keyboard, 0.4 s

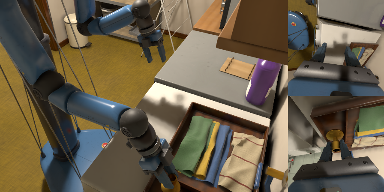R 80 660 363, 47 85 -24, 46 0 89, 28. L 57 589 897, 31 94 -16, 83 -34 -43, 60. Base. Camera 1610, 0 67 74, 100 0 0

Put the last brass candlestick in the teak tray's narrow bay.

R> d1 f9 x8
